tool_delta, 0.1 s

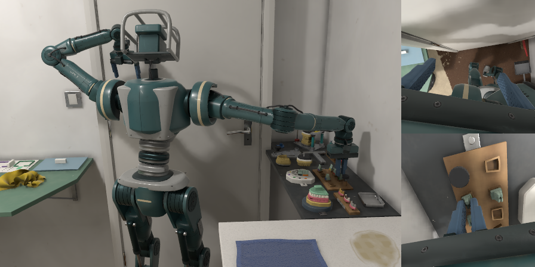R 555 590 1326, 0 100 1, -100 0 -1, 10. L -351 209 1655, 5 95 31, 93 7 -36, 110. Base. Camera 632, -1 29 96, 100 3 0

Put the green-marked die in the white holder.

R500500494500500500490 B500500500
